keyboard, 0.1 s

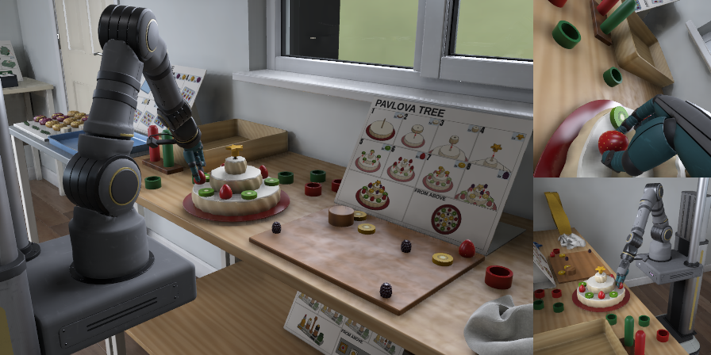R -180 433 1301, 17 98 -3, 14 0 99, 13, tips 12 22 104, 13 58 105, 6 37 53. Base. Camera 515, 0 32 95, 100 1 0

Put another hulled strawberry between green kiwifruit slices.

> f1 x3 thumb 0 -4 1 index 0 4 1
